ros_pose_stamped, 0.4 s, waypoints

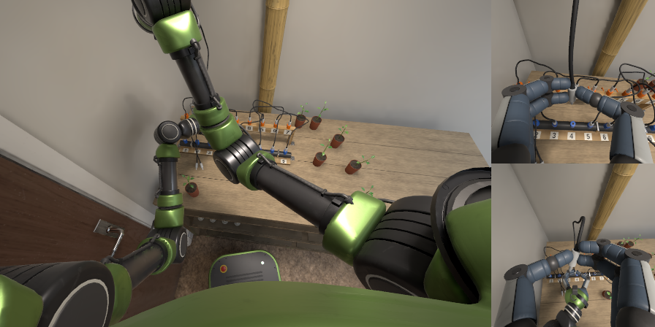R 687 85 1455, 76 -26 -59, -26 -96 10, 5, tips 0 -8 128, 12 15 130, -12 11 132. L 700 62 1153, 88 -27 -38, -28 -96 2, 5, tips 0 11 128, 12 -11 130, -12 -12 130. Base. Camera 102 -7 1709, 50 -7 -86, -13 -99 0
right_pose: {position: {x: 0.6873, y: 0.0847, z: 1.4555}, orientation: {x: 0.888, y: -0.095, z: 0.439, w: 0.102}}
right_gripper: {position: 0.0045}
right_thumb: {thumb_x: 0.0000, thumb_y: -0.0084, thumb_z: 0.1278}
right_index: {index_x: 0.0115, index_y: 0.0154, index_z: 0.1296}
right_middle: {middle_x: -0.0115, middle_y: 0.0110, middle_z: 0.1325}
left_pose: {position: {x: 0.6997, y: 0.0621, z: 1.1527}, orientation: {x: 0.823, y: -0.113, z: 0.549, w: 0.090}}
left_gripper: {position: 0.0050}
left_thumb: {thumb_x: 0.0000, thumb_y: 0.0107, thumb_z: 0.1283}
left_index: {index_x: 0.0115, index_y: -0.0110, index_z: 0.1299}
left_middle: {middle_x: -0.0115, middle_y: -0.0119, middle_z: 0.1302}
base: {forward: 0.0000, left: 0.0000, turn_left: 0.000}

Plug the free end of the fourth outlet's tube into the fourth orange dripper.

right_pose: {position: {x: 0.7275, y: 0.0087, z: 1.3955}, orientation: {x: 0.856, y: 0.013, z: 0.502, w: 0.124}}
right_gripper: {position: 0.0000}
right_thumb: {thumb_x: 0.0000, thumb_y: -0.0038, thumb_z: 0.1254}
right_index: {index_x: 0.0115, index_y: 0.0133, index_z: 0.1285}
right_middle: {middle_x: -0.0115, middle_y: 0.0021, middle_z: 0.1274}
left_pose: {position: {x: 0.7051, y: 0.1017, z: 1.2127}, orientation: {x: 0.844, y: -0.131, z: 0.514, w: 0.082}}
left_gripper: {position: 0.0000}
left_thumb: {thumb_x: 0.0000, thumb_y: 0.0017, thumb_z: 0.1230}
left_index: {index_x: 0.0115, index_y: -0.0035, index_z: 0.1263}
left_middle: {middle_x: -0.0115, middle_y: -0.0041, middle_z: 0.1265}
base: {forward: 0.0000, left: -0.0001, turn_left: -0.001}
